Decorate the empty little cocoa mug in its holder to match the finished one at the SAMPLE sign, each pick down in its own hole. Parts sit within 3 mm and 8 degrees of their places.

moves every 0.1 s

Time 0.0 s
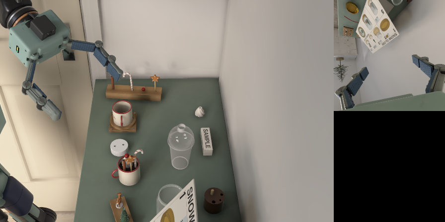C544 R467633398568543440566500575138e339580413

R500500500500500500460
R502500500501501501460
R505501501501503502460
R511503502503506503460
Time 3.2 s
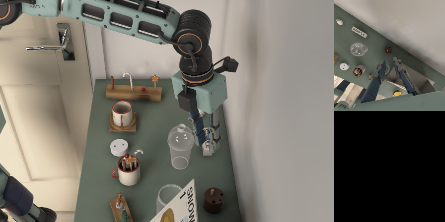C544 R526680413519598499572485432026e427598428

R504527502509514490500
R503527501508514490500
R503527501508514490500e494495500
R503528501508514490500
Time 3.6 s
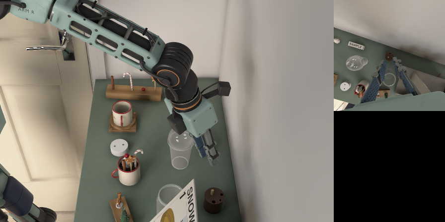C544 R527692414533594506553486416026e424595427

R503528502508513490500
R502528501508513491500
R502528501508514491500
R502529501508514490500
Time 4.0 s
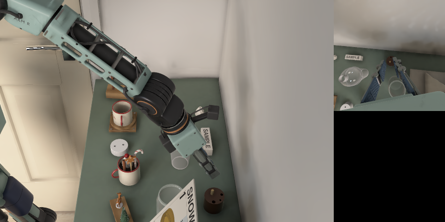C544 R529704414548587508533491406026e423595424

R501529501508514490500
R501527500508513490500
R500526500507512491500
R500520499505509493500
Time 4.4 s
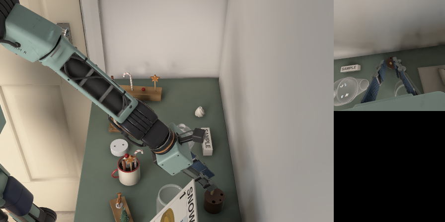C544 R529716414560579507513499401026e424597411

R501513500503505496500
R502507501502502498500
hold
R500501500500500500500
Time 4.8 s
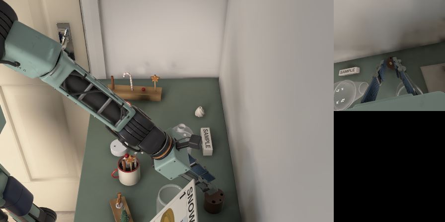C544 R529719414563577506510500400026e425601403

hold
hold
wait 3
R503505501
R505510501
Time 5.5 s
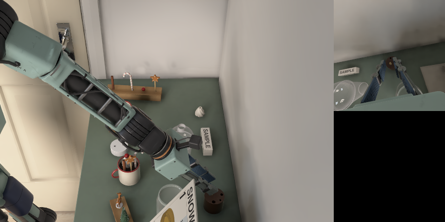C544 R529719414563577506509500400026e426601403

R506513500
R505512500
R504508500500500499500
R502505501
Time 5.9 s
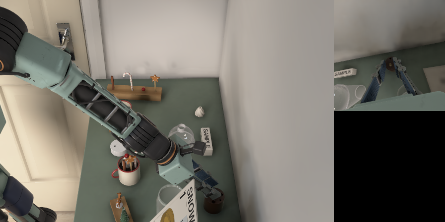C544 R532724414563577506510500400026e429606400

hold
hold
hold
R500500500500500500474
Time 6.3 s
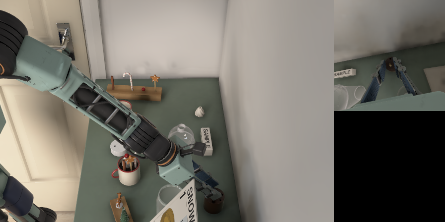C544 R532725414563577506509500400026e429606400

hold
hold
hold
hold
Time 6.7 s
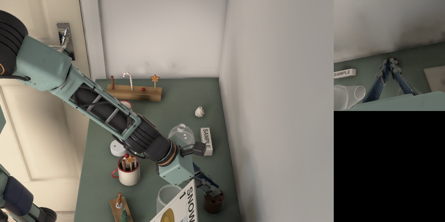C544 R532725414563577506509500400007e429606400

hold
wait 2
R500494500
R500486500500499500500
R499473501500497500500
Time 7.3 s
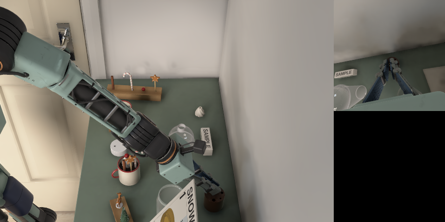C544 R532722414563577507510500401007e428604401

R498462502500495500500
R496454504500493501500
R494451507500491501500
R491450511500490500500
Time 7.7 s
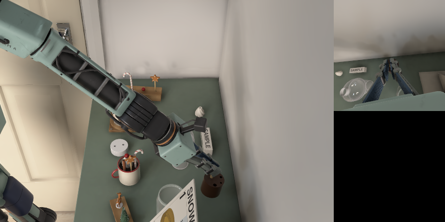C544 R530703416562577513520500402004e419594410

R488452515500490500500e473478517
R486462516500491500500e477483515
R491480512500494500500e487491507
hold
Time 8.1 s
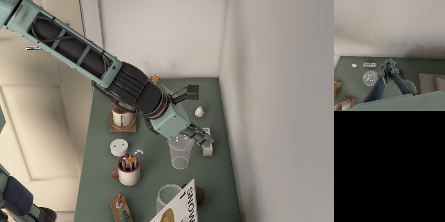C544 R525687422561577520532500405000e409586415

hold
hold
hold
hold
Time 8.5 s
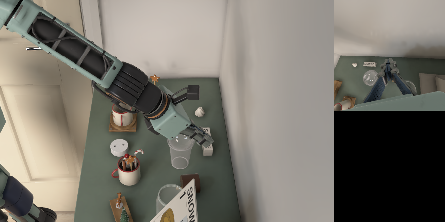C544 R525688422560577521532500405000e409586415

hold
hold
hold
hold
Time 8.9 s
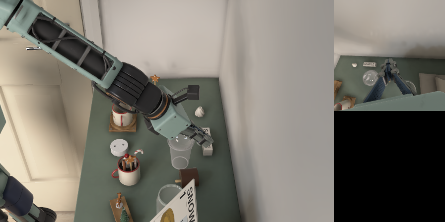C544 R525688422560577521532500405000e409586415

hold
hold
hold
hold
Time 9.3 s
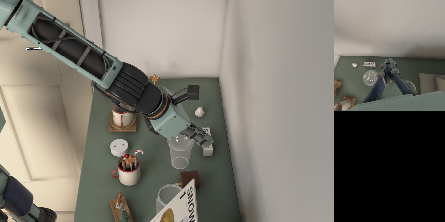C544 R525688422560577521532500405000e409586415

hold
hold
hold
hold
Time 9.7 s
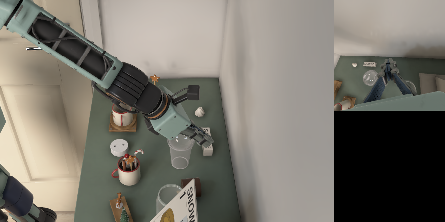C544 R525688422560577521532500405000e409586415

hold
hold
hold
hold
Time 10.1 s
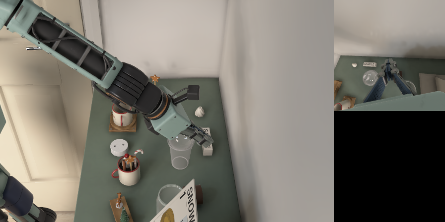C544 R525688422560577521532500405000e409586415

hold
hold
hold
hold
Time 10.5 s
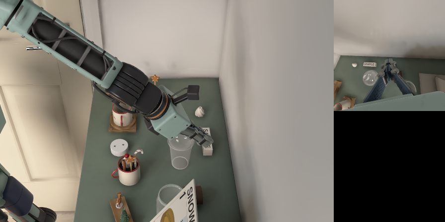C544 R525688422560577521532500405000e409586415

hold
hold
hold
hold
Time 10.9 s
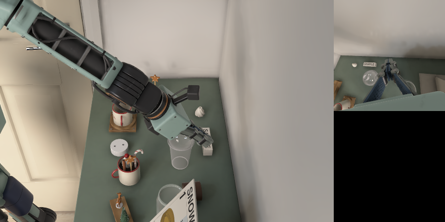C544 R525688422560577521532500405000e409586415

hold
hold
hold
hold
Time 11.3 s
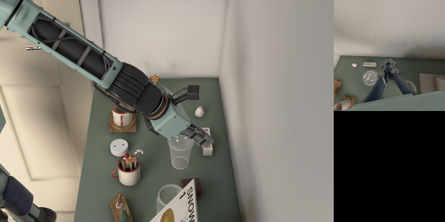C544 R525688422560577521532500405000e409586415

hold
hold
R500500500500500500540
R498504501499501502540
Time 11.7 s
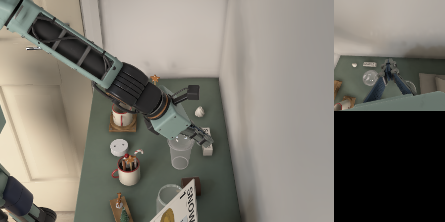C544 R525688422560577521532500405000e409586415

R496510501498502504540
R494519502497503508540
R491527502496505512540
R489532503494507515535
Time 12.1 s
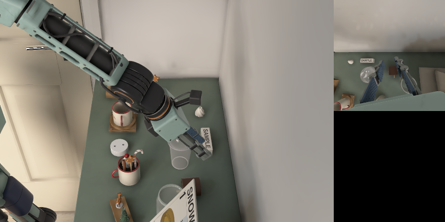C544 R522695423552584515528500404043e414588421

R488535503494507516500
R489536502494507517500
R492536501494508517500
R496535501495507515500
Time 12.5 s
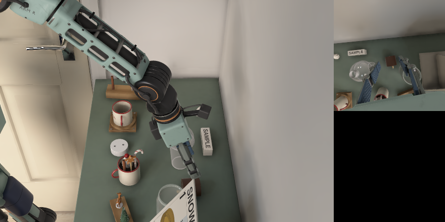C544 R518711424530595502518497402064e425596434

R499533500496506512500
R500526499498503507500
R501518500
R501509500500500500500
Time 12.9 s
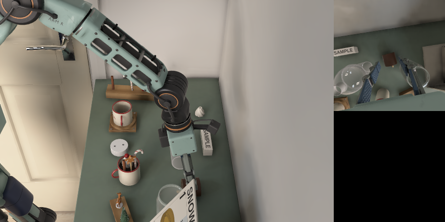C544 R518723424519598498513495401064e433604437

hold
hold
hold
hold
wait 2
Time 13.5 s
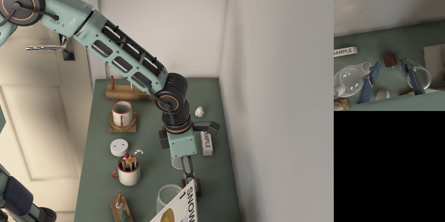C544 R518723424519598498513495401064e434605437

R500504500
R501509499
R503517499
R504521499
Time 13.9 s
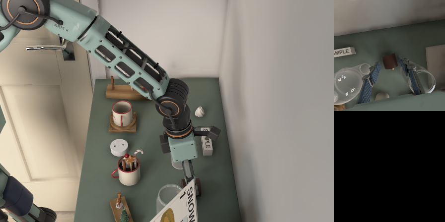C544 R519728423518598497513495401064e435607437

R502519499
R501512500
R500507500
R500504500
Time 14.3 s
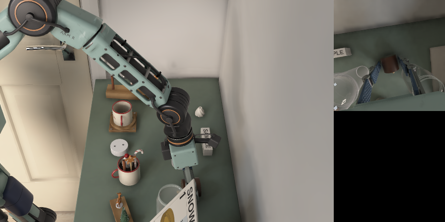C544 R519733423519598497513495401064e438610437

R500503500
hold
hold
R500499500500500500460
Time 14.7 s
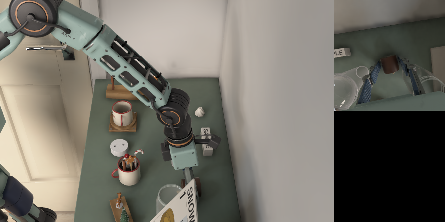C544 R519734423519598498513495401064e439611437

R500499500500500500460
R500500500500500500460
R500500500500500500460
R500501500500500500490
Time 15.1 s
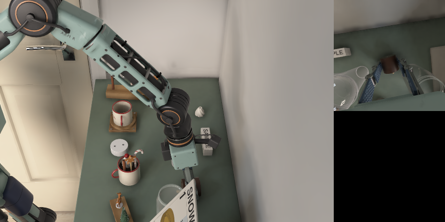C544 R519734423519598498513495401051e438611437

R500501500500500500490
R500500500500500500490
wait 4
R500494500
R500487500
R500476500
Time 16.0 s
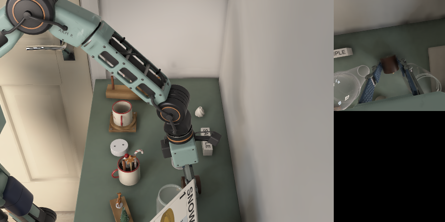C544 R519730423519598498513495401051e437609437

R500467500500501501500
R499465500500503502500
R499467500500506504500
R498467500500511506500
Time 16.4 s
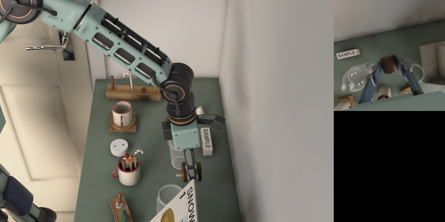C544 R519715423515599497506496400051e433604438

R497467500500514508500e500502510
R497466500500516509500
R497467501501517509500
R496469502502516509500
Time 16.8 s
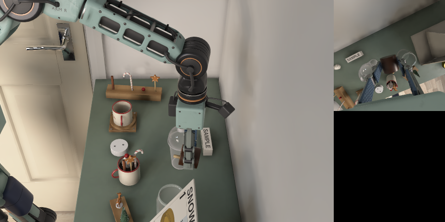C544 R517700423501600496483496402051e433605441

R496472504503516508500
R496475508504517508500
R495479512504516508500
R495484515504516508500
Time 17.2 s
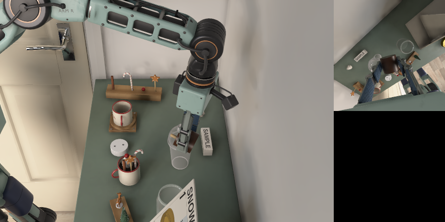C544 R515689428489599502460497408051e436608439

R495488519504516508500
R494492522505516508500
R493496526505516508500
R493499530506516507500
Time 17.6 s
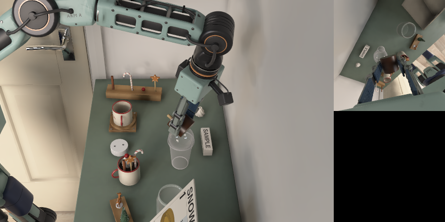C544 R512686438479597513439497421051e440613439

R493502533506516507500
R493504533506516507500
R493504533507516506500
R493504534508516505500
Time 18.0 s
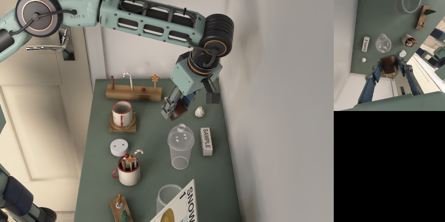C544 R509688452474593527422497437051e440614440

R493504534508516504500
R493504535508516504500
R493504534508516503500
R494504533508516502500e488487509
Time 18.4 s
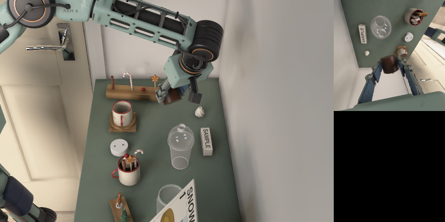C544 R505690467478587544409498458051e437610442

R493505533508517502500
R494507531508516502500
R495508528509516501500
R497510525509516500500
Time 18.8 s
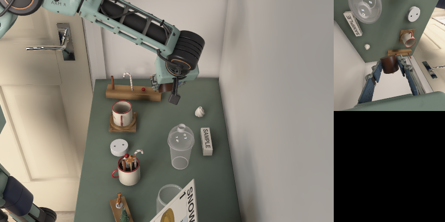C544 R503693481488580559402499482051e431604445

R497512523509516499500
R498515521509516499500
R499518519508516500500
R500520516508516499500
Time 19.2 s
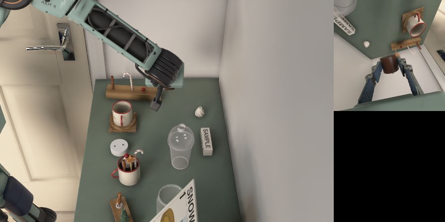C544 R502700490504571570400500506051e428600445

R501522513509516499500
R501524510509516499500
R502526507508516498500
R503529504508516498500e510509499
